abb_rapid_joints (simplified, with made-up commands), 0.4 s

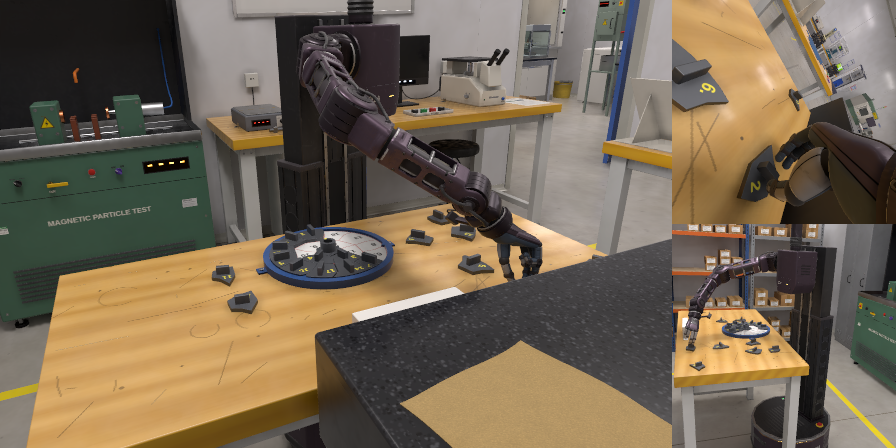R joints 74 35 -108 69 107 -21 -56, 594 -133 42, 28 -11 -95, 34 94 -1, 22, tips 13 23 105, 20 57 105, 5 57 105, -8 34 55, -18 33 50. Torso joints 703. Base. Camera 983 -960 497, -69 63 -36, 68 73 -3
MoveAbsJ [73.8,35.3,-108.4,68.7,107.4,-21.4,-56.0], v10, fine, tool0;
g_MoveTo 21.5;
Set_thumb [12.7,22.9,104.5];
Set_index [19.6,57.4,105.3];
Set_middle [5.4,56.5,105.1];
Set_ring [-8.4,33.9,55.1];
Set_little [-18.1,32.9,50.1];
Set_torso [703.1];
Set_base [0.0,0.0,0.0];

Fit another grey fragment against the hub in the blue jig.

MoveAbsJ [70.2,34.3,-105.7,65.6,108.6,-21.1,-60.0], v50, fine, tool0;
g_MoveTo 8.2;
Set_thumb [12.8,30.4,104.5];
Set_index [19.6,48.8,105.4];
Set_middle [5.4,52.2,105.6];
Set_ring [-8.4,33.8,56.3];
Set_little [-17.1,32.9,50.3];
